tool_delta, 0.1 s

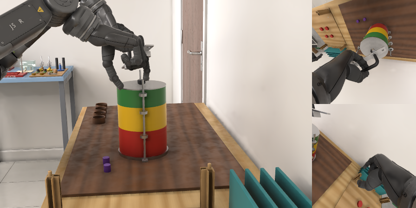R -54 155 869, 25 97 7, 93 -26 26, 28, tips 15 17 124, 15 77 126, 7 44 74, -10 40 66, -22 39 59. L -66 103 1195, 86 36 37, 10 -82 56, 5, tips 16 -35 124, 24 -55 125, 10 -54 126, -10 -43 56, -22 -42 51. Base. Camera 456, 0 24 97, 100 2 0

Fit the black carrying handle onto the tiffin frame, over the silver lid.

R500500500500500500501t500500500m500500500r500500500l500500500 L499499504499492519495t502475490i497511495m495516491r500501500l501500500 B500500500
